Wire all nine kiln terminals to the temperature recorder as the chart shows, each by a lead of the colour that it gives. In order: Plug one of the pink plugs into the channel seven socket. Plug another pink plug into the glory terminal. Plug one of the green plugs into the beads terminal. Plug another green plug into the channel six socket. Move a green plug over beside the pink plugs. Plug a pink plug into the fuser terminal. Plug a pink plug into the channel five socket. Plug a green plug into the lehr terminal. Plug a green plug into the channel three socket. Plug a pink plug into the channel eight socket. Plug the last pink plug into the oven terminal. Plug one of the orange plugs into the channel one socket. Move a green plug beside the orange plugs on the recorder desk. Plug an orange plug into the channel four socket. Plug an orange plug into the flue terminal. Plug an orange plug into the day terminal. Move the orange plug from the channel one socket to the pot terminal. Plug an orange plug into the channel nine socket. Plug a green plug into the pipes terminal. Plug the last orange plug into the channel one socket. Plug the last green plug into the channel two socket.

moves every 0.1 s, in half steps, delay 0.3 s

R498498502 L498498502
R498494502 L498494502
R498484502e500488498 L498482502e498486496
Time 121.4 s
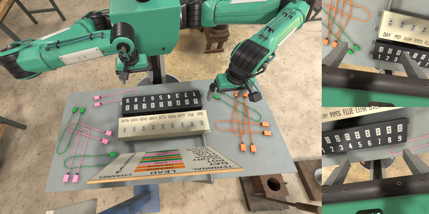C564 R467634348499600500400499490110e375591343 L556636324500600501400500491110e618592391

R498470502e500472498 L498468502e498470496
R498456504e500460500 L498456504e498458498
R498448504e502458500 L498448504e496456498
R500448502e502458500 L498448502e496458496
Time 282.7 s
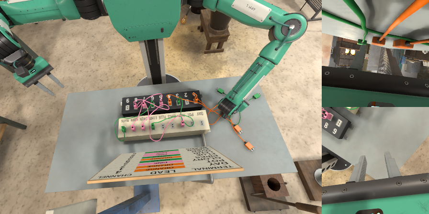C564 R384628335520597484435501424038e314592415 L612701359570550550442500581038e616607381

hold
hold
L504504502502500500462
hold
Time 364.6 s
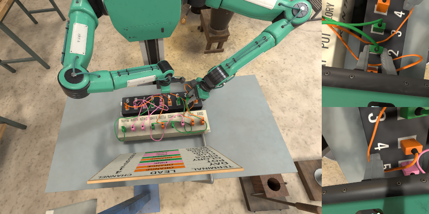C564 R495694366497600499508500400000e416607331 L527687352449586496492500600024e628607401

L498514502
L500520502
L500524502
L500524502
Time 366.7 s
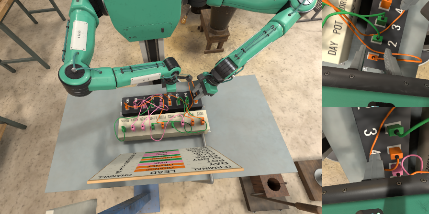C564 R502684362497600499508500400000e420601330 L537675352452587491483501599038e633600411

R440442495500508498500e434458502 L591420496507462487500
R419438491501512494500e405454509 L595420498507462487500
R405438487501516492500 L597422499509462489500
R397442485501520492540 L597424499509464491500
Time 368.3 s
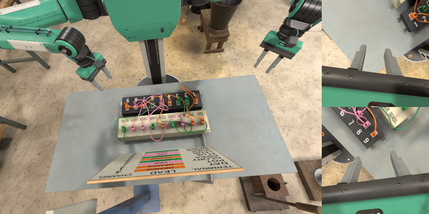C564 R427636347516598492456500410060e329583376 L595628351483596480424500565038e637593447

R394480472496516498500
R406482475496514498500
R423486481
R441490487498504500500 L500498502
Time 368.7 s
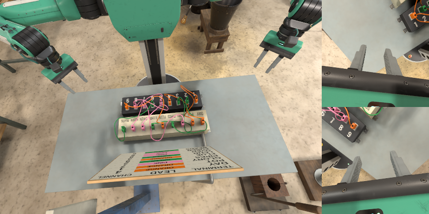C564 R402630340519597486440500420060e317589403 L595628351483596480424500565038e637593447

R468494493
R490498499
hold
hold
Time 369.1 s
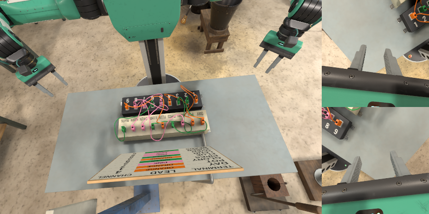C564 R384627336520596483435500424060e314592415 L595628351483597480424500565038e637593447

hold
hold
hold
R502498502 L498498502
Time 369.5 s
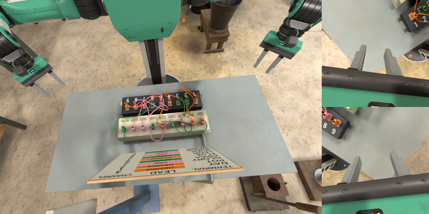C564 R383627335520596483435500424060e314592416 L595628351483597480424500565038e637593447

hold
hold
hold
hold
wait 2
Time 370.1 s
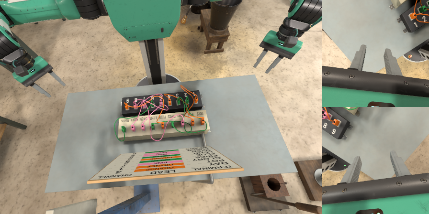C564 R383627335520596483435500424060e314592415 L595628351483597480424500565038e637593446

hold
hold
hold
hold
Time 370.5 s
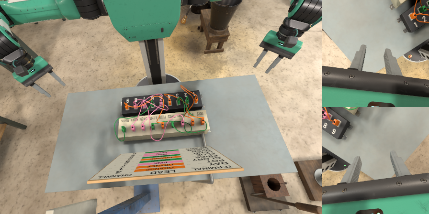C564 R383627335520596483435500424060e314592415 L595628351483597480424500565038e637593446

hold
hold
hold
hold
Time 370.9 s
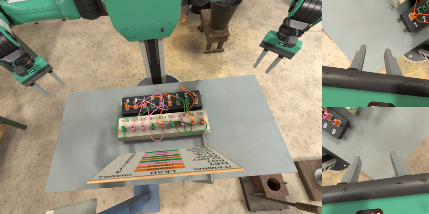C564 R383627335520596483435500424060e314592415 L595628351483597480424500565038e637593446

done
